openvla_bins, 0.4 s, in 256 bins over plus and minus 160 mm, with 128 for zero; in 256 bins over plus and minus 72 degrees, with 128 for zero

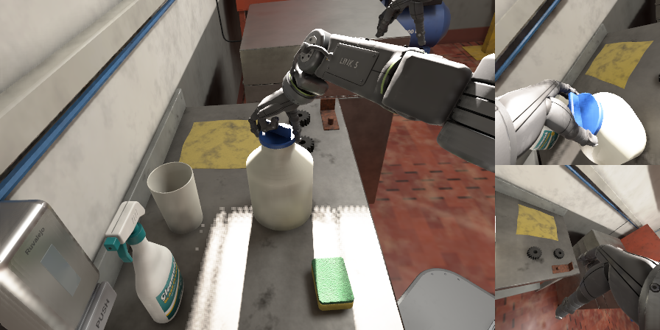R 342 -288 726, 11 76 65, -65 -43 62, 81, tips 13 -10 103, 18 89 104, 3 90 105, -11 90 102, -24 88 86. L 63 -65 675, 11 76 64, 90 19 -39, 72, tips 13 3 105, 20 -82 105, 5 -82 105, -8 -34 51, -18 -34 46. Camera 622, -11 -76 -65

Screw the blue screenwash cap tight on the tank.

128 128 128 128 128 128 255 128 128 128 128 128 128 128 128 128 128 128 128 128 128 128 128 129 129 137 189 180 181 128 128 128 128 128 128 128 128 128 128 128 126 128 128 126
